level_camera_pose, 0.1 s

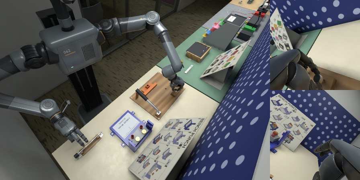R -266 735 224, 37 87 -33, 65 -50 -58, 96, tips 17 -13 122, 29 106 123, 6 107 125, -13 40 67. L 344 815 616, 0 100 0, -98 0 -20, 7, tips 16 -29 123, 25 -61 124, 6 -44 73, -13 -40 65. Base. Camera 874, 3 80 59, 100 -4 0
R434684306537587467565450442096t500500500i500500500m500500500r500500500 L586704404500600500402500480007t500500500i500500500m500500500r500500500 B500500500

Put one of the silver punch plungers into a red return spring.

L586700404500600500402500480000t502488497i499510497m500500497r500500497
